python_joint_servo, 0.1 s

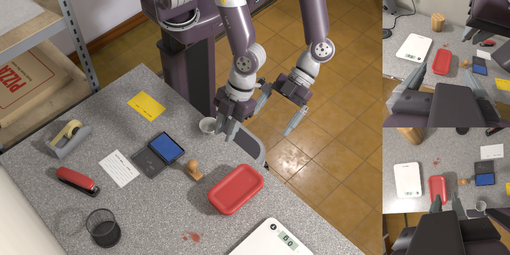R joints 12 12 40 90 -39 37 105, 437 -356 269, 5 -39 -92, -100 -9 -1, 26. L joints -30 35 55 41 78 44 -112, 486 -231 254, 4 -81 -58, -100 -9 5, 94. Torso joints 928. Camera 912 -818 1233, -46 35 -82, 66 75 -6
right.servo_j([0.210, 0.202, 0.705, 1.573, -0.685, 0.637, 1.825])
right.gripper.move(0.026)
left.servo_j([-0.521, 0.615, 0.956, 0.713, 1.353, 0.773, -1.949])
left.gripper.move(0.094)
torso.move(0.928)

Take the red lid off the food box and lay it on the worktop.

right.servo_j([0.192, 0.233, 0.700, 1.522, -0.682, 0.686, 1.918])
left.servo_j([-0.511, 0.711, 0.911, 0.624, 1.355, 0.848, -2.010])
